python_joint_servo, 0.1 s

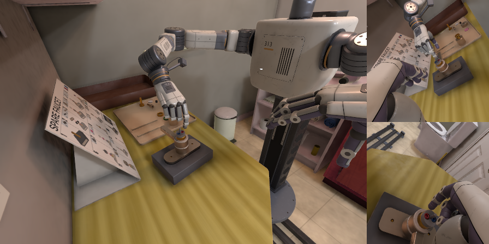R joints 97 32 -99 85 126 -56 -48, 560 -33 1006, -3 6 -100, 1 100 6, 42, tips 15 8 119, 15 87 122, 6 44 74, -10 40 66, -21 39 59. L joints 57 73 -35 99 128 -79 -50, 480 311 1116, 8 -30 -95, -24 92 -31, 96, tips 15 12 123, 21 -106 124, 4 -106 125, -13 -107 122, -28 -104 102. Torso joints 686. Base. Camera 781 407 1314, -40 -74 -54, -86 51 -6
right.servo_j([1.690, 0.558, -1.727, 1.477, 2.204, -0.976, -0.831])
right.gripper.move(0.042)
right.move_thumb(0.015, 0.008, 0.119)
right.move_index(0.015, 0.087, 0.122)
right.move_middle(0.006, 0.044, 0.074)
right.move_ring(-0.010, 0.040, 0.066)
right.move_little(-0.021, 0.039, 0.059)
left.servo_j([1.002, 1.281, -0.619, 1.720, 2.229, -1.376, -0.878])
left.gripper.move(0.096)
left.move_thumb(0.015, 0.012, 0.123)
left.move_index(0.021, -0.106, 0.124)
left.move_middle(0.004, -0.106, 0.125)
left.move_ring(-0.013, -0.107, 0.122)
left.move_little(-0.028, -0.104, 0.102)
torso.move(0.686)
base.move(0.000, 0.000, 0.000)

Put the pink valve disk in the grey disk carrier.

right.servo_j([1.691, 0.745, -1.758, 1.651, 2.131, -0.922, -0.762])
right.gripper.move(0.027)
right.move_thumb(0.016, 0.020, 0.107)
right.move_index(0.016, 0.077, 0.108)
left.servo_j([1.003, 1.281, -0.619, 1.719, 2.228, -1.377, -0.877])
